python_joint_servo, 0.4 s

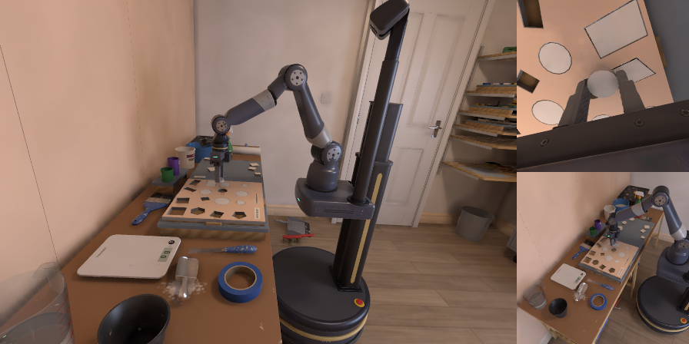R joints -14 39 80 0 60 24, 534 118 114, 1 0 -100, -18 -98 0, 36. Torso joints 433. Base. Camera 414 1051 484, -4 -94 -34, -100 2 7
arm.servo_j([-0.244, 0.687, 1.395, 0.001, 1.054, 0.426])
arm.gripper.move(0.036)
torso.move(0.433)
base.move(0.000, 0.000, 0.000)

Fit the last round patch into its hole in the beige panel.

arm.servo_j([-0.310, 0.683, 1.441, 0.003, 1.012, 0.496])
arm.gripper.move(0.030)
